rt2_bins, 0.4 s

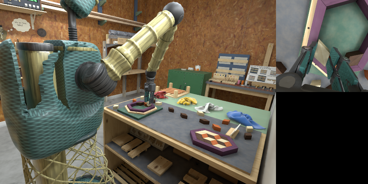R 623 -63 102, 0 -1 -100, -6 100 -1, 34. Base. Camera -304 -841 508, 69 68 -27, 71 -70 4

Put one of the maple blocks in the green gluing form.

0 131 126 112 128 128 126 192 128 128 128
